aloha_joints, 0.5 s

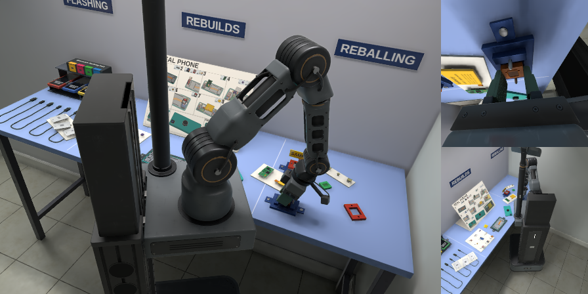R joints -13 37 127 25 33 20, 339 106 39, -30 17 -94, -51 -86 1, 33. Torso joints 558. Base. Camera -35 -636 790, 15 80 -58, 99 -15 6
[-0.218, 0.648, 2.221, 0.433, 0.580, 0.355, 0.35, 0.558, 0.000, 0.000, 0.000]

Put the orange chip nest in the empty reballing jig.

[-0.215, 0.673, 2.212, 0.446, 0.565, 0.344, 0.32, 0.558, 0.000, 0.000, 0.000]
